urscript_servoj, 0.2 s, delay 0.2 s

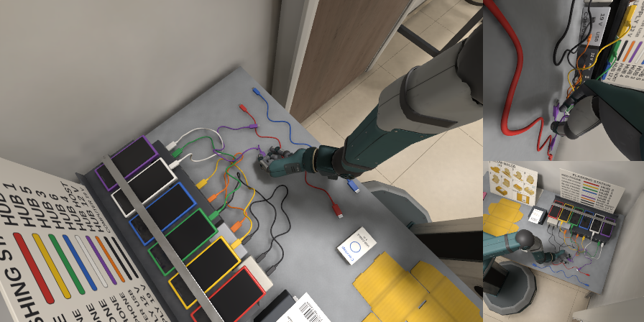R joints -36 78 102 -61 -66, 538 311 20, 79 -11 -60, 13 99 0, 13, tips 15 27 124, 15 67 126, 6 43 74. Torso joints 814. Base. Camera 372 502 719, 27 -16 -95, -64 -77 -5
servoj([-0.6202, 1.3610, 1.7759, -1.0642, -1.1471])
rq_move(220)
set_thumb([0.015, 0.027, 0.124])
set_index([0.015, 0.067, 0.126])
set_middle([0.006, 0.043, 0.074])
set_torso([0.814])
set_base([0.000, 0.000, 0.0000])

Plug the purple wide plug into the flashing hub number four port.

servoj([-0.6232, 1.3680, 1.7642, -1.0589, -1.1457])
set_index([0.015, 0.067, 0.125])
set_base([0.000, 0.000, 0.0003])
